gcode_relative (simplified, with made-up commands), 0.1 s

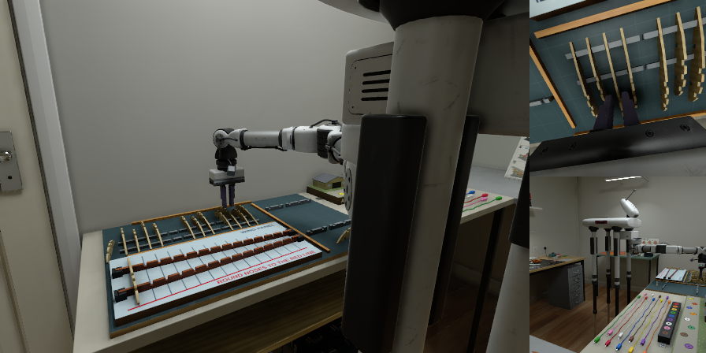R 861 -18 67, 0 0 -100, 0 100 0, 16. Base. Camera -5 346 388, 84 -49 -24, -51 -86 0

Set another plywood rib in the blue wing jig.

G91 G1 X-0.1 Y0.0 Z-4.0
